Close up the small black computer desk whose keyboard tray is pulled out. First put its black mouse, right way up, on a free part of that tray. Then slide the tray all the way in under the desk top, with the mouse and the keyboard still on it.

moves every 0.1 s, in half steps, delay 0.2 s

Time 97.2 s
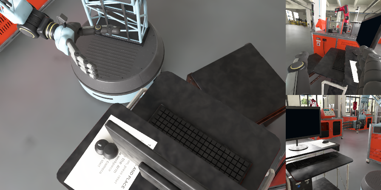C567 R456704381592507462462494408152t500408676i530590678m500590678r470590678e360588422

hold
Ri500503499r500503499
Ri500513494r500513494
Ri500521490r500521490
Ri500528482r500528482
Ri500521485r500521485
Ri500512490r500512490
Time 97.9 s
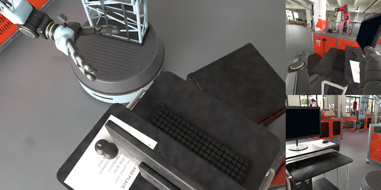C567 R456704381592507462462494408152t500408676i530606671m500590678r470606671e360588422

hold
Ri500508494r500508494
Ri500507494r500507494
R499504485502500505500t500504500m500497500
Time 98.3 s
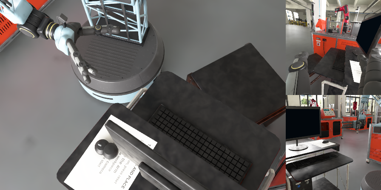C567 R456704381592507462462494408152t500407676i530618663m500590678r470618663e360588422

R495510460507500511500t500507500m500493500
R494516432511500518500t500510500m500490500
R490522412514500526500t500511500m500489500
R489524401516500529500t500510499m500489499
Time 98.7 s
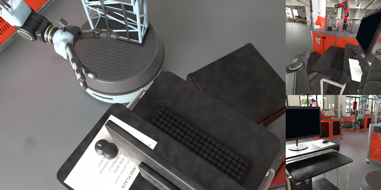C567 R455705375592514462463496407149t500412676i530625657m500585679r470625657e363586421

R489524397515502530500t500508499m500489499
R490524395517502531500t500507499m500497499
R490524395517502531500t500506500m500497500
R491524402516502533500t500498501m500494501
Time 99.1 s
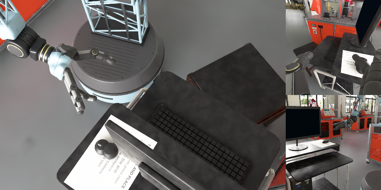C567 R452711354587537466464499407124t500424676i530625657m500571678r470625657e376578417

R494520413514502534500t500506502i500497503m500479501r500497503
R499520423513502536500t500499500i500500499m500499500r500500499
R501526430512502538500t500504499i500500499r500500499
R503534436512500538500i500502498r500502498
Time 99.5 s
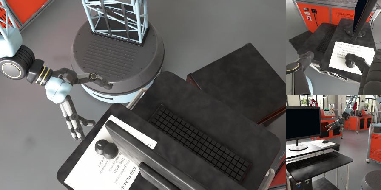C567 R450717333575560471463502407110t500427677i530624658m500560679r470624658e390575411

R504542438512500538500e566510461
R504544440513502536500e554518459
R500542445512502534500e554520459
R501534454509500529500e559518463
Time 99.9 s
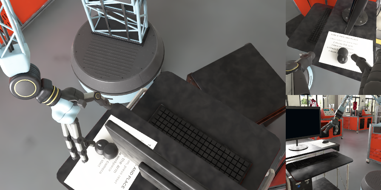C567 R450725319557580479463501407116t500429676i530625656m500568678r470625656e405575403

R502528463507500523500
R501518477503500516500
hold
hold
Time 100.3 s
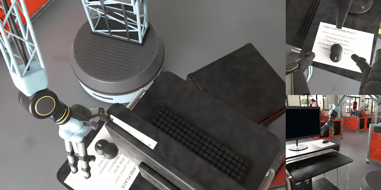C567 R450732309541590484463500407116t500429676i530625657m500568678r470625657e417580395

hold
hold
hold
R502520494500504500500t500505500m500498500
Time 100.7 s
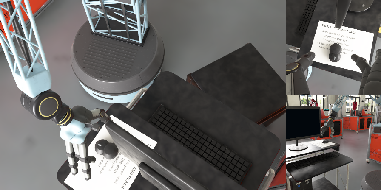C567 R450733309539591484463500407116t500429676i530625657m500568678r470625657e419580394

R506540487500510500500t500509500m500494500
R510554484500512500500t500512500m500491500
R512554485500512500500t500510500m500489500
R510550489m500489500
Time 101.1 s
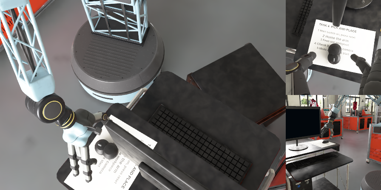C567 R451738307538591482458500409107t500434676i530625657m500565678r470625657e419583391

R509544492t500504500m500488500
R506532496t500504500m500488500
R505522498t500506500m500488500
R503510499t500508500m500488500
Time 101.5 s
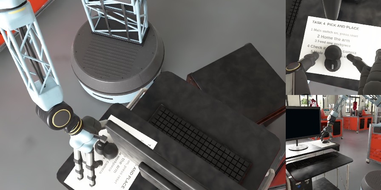C567 R453749305538591481455500411087t500442676i530625657m500552678r470625657e419590385

Rt500509500m500488500
Rt500510500m500488500
Rt500512500m500488500
Rt500512500m500488500
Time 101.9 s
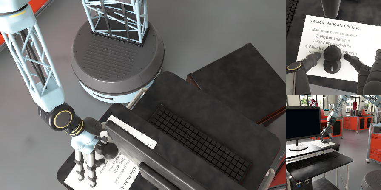C567 R454750304538591480455499411070t500448676i530625657m500541678r470625657e418592384

Rt500512500
Rt500512500m500495500
R500506500t500504499i500499501m500494498r500499501
R497496501t500512497i500494505m500480494r500494505
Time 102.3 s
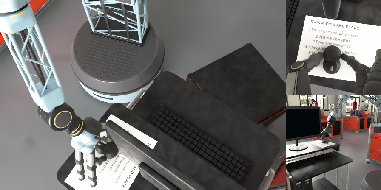C567 R454750304538591481455500411052t500457676i530625657m500533678r470625657e418592384

R496482501t500520495i500493506m500467488r500493506
R494464504t500522494i500493506m500465487r500493506
R492456506t500524493i500492506m500464486r500492506
R490460505t500524494i500492506r500492506
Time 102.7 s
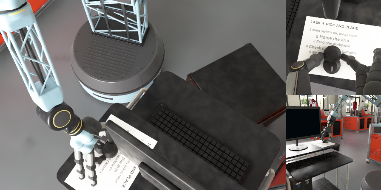C567 R453748305538591481455500411049t500459676i530620661m500531677r470620661e418591385

R490468503i500492506r500492506
R495480502i500492505r500492505
Ri500492505r500492505
R500500500i500492505r500492505
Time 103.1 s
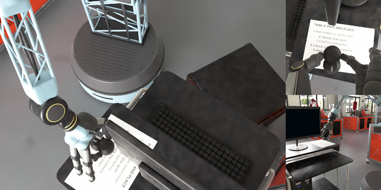C567 R451740306538591481455500411049t500459676i530611668m500531677r470611668e419585389

Ri500492505r500492505
R502498505500502500500
R519500524499510504500
R541500546500520506500
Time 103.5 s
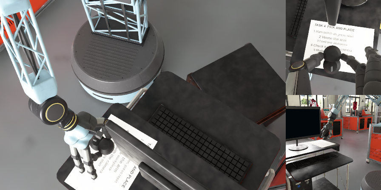C567 R451740306538591481455500411049t500459676i530602674m500531677r470602674e419585390

R562500566499528508500
R570500575499532510500
R571502582499534510500
R573502582499536508500
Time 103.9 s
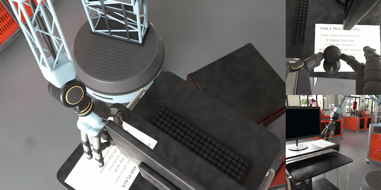C567 R461740316530592474441497420049t500459676i530599675m500531677r470599675e425579394

R571502577501536504500
R570502575500536500500
R570504575499536497500e503496503
R570504575499534497500e503502497
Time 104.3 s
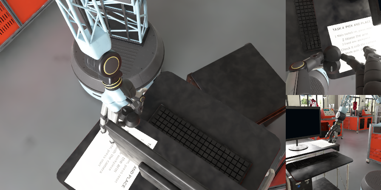C567 R477740333518593467421493439049t500459676i530599675m500531677r470599675e438572401

R570506575499534496500e523506495
R570510575499534496500e538510494
R568514572499536497500e547516486
R565522571499536497500e554526478
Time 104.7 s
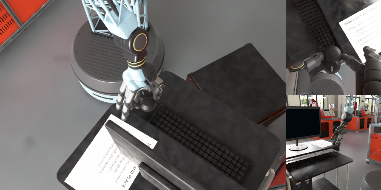C567 R492741349511592462407495463049t500459676i530599675m500531677r470599675e441572402

R561536569499534497500
R553548562499534497500
R538560549499532497500
R526566536499530497500
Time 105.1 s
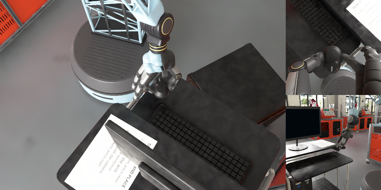C567 R506747364502591459401497489049t500459676i530599675m500531677r470599675e453578397

R514564526499526497500
R509556522499522497500
R507546517499516497500
R504540512501512498500
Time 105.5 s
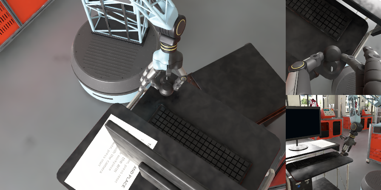C567 R511761372494591458401499511049t500459676i530599675m500531677r470599675e465593386

R502530507501508498500
R501522503
R502510501500500500500
hold
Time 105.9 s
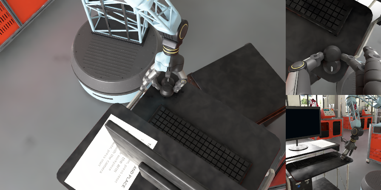C567 R512769374492591459402500520049t500459676i530599675m500531677r470599675e469602381

hold
R500508500t500518496m500473491
Rt500506499m500490498
Rt500499500m500500501
Rm500501500
Rt500499500
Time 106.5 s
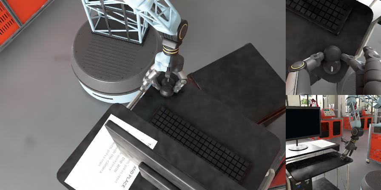C567 R512769374493591458402501520049t500459675i530599675m500532677r470599675e470603380

Rm500502500
Rt500497500m500503500
Rt500493501i500508495m500510501r500508495
Rt500491501i500514491m500513501r500514491
Rt500490501i500515491m500514501r500519487
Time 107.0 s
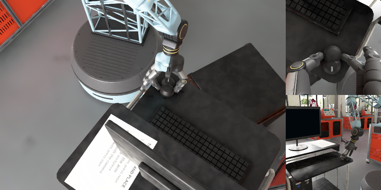C567 R512770374493591458402501519053t500457675i530599675m500534677r470599675e470603380

Rt500491501i500515489m500513501r500515489
Rt500492501i500513490m500511502r500513490
R500502500t500493501i500510492m500510502
R504482506499504502500t500498500i500507494m500503501r500506495
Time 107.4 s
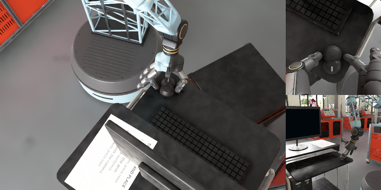C567 R512769374492591458402501520068t500452676i530616664m500543677r470618663e470603380

R513458513497510501500t500507499i500501499m500493499r500501499
R532436524497516503500t500516498i500497503m500477496r500495504
R550434532497520503500t500523496i500494505m500467492r500493506
R579456535495526502500t500499500i500504497m500504501r500502498
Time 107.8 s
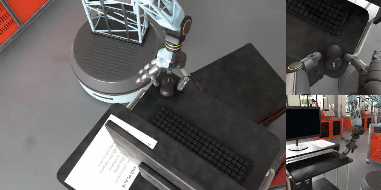C567 R514763376489590458403500525070t500451676i530622660m500544678r470624658e471599383

R596482535492532504500t500498501m500511503
R604502536492534506500t500490502m500520504
R602512535492534504500m500509501
R588530526493526502500
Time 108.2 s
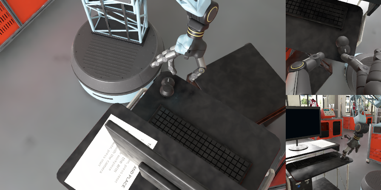C567 R531755384478588457410500545056t500458675i530623658m500537678r470623658e483596391

R571548514496514501500
R548560502498506499500
R530564493
R512556483
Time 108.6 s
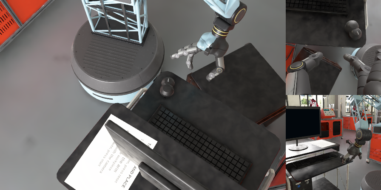C567 R549763388469586459419500559065t500455676i530625657m500543678r470625657e502610393

R498544474
R486524468
R477510462
R472502459
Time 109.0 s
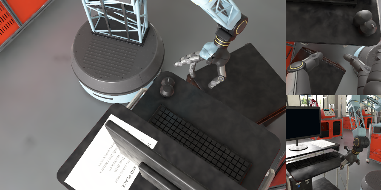C567 R551775384469586459420500559065t500455676i530625657m500543678r470625657e507621391

R468500457500500500500
R462500451
R451498434
R445498426
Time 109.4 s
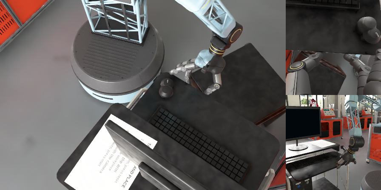C567 R545775376470586459419500559065t500454676i530625657m500543678r470625657e502621387

R446498424
R447498427
R445498426
R446498424
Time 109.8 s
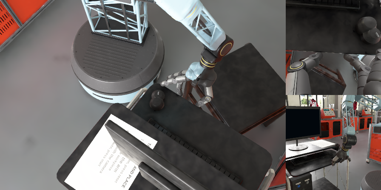C567 R535775362470586459419500559065t500455676i530625657m500544678r470625657e493619382

R444498424
R445498426
R447498427
R450498430m500500501
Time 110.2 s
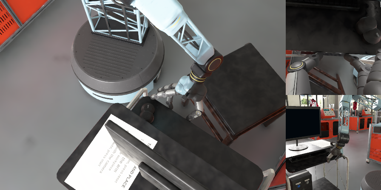C567 R524775347470586459419500559065t500455676i530625657m500544678r470625657e483618378

R456498436t500498501
R461498447
R467498455
R474498464t500498500
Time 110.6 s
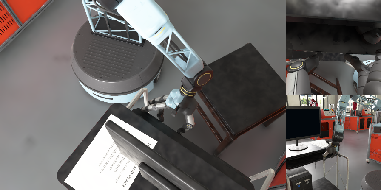C567 R514775334470586459419499559066t500455676i530625657m500544678r470625657e475617374

R480498472m500499500
R489498483
Rt500497500
hold
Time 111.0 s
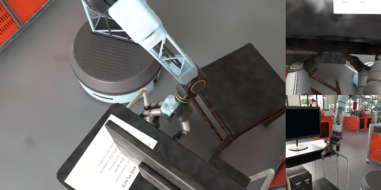C567 R510775329470586459419500559066t500455676i530625657m500544679r470625657e471617373

R493498489
R494498492m500498499
R506494506
R521486526
R536474550
R540462562t500501500m500501501
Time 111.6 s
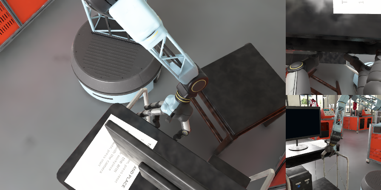C567 R511775330469586459419500559066t500453676i530625657m500543678r470625657e471617373

R535450558
R530444555
R522444546
R519450536
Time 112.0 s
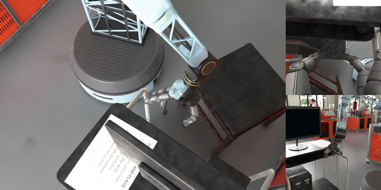C567 R519766342470586458419500559067t500453676i530625657m500544678r470625657e476611378

R514458528
R509468522
R506482513
R501494504
